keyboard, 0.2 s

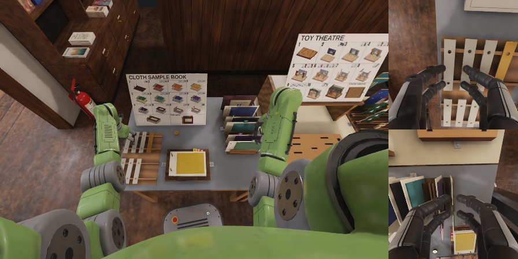R 308 673 343, 0 100 -6, 1 -6 -100, 12, tips 18 -14 147, 18 14 146, -18 14 147, -18 -14 147. L -365 801 389, 1 100 -1, 100 -1 2, 32, tips 18 26 147, 18 -23 147, -18 -23 147, -18 23 147. Base. Head -10 60. Camera 1647, 0 87 50, 100 0 0

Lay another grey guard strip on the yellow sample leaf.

L> a7 f2 w3 e1 x19 thumb 0 -5 -2 index 0 6 -2 middle 0 7 -2 ring 0 -7 -2
